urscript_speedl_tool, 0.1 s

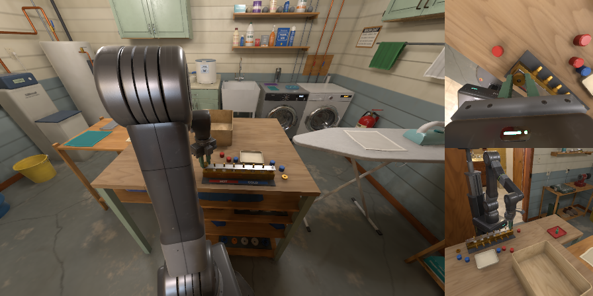R -81 470 529, 0 100 0, 73 0 69, 26. Base. Camera 1415, 0 58 81, 100 0 0

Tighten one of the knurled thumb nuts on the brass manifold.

speedl(in_tool([0.000, 0.000, 0.000, 0.00, 0.01, 0.03]), a=5)
rq_move(164)
set_base([0.000, 0.000, 0.00])
